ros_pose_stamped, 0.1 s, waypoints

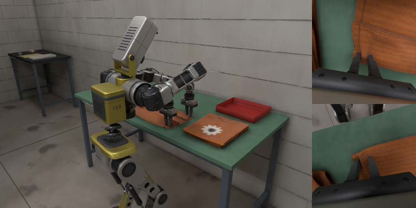R 334 11 817, 0 0 -100, -12 99 0, 23. L 544 35 817, 1 0 -100, -12 99 0, 21. Base. Camera -564 -1053 1506, 56 74 -36, 79 -61 -2
right_pose: {position: {x: 0.3341, y: 0.0110, z: 0.8169}, orientation: {x: 0.059, y: -0.998, z: 0.002, w: 0.001}}
right_gripper: {position: 0.0230}
left_pose: {position: {x: 0.5437, y: 0.0350, z: 0.8171}, orientation: {x: -0.058, y: 0.998, z: 0.000, w: 0.003}}
left_gripper: {position: 0.0210}
base: {forward: 0.0000, left: 0.0000, turn_left: 0.000}

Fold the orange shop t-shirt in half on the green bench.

right_pose: {position: {x: 0.3334, y: 0.0154, z: 0.8149}, orientation: {x: 0.064, y: -0.998, z: 0.003, w: 0.002}}
right_gripper: {position: 0.0150}
left_pose: {position: {x: 0.5432, y: 0.0394, z: 0.8151}, orientation: {x: -0.059, y: 0.998, z: 0.000, w: 0.003}}
left_gripper: {position: 0.0148}
base: {forward: 0.0000, left: 0.0000, turn_left: 0.001}
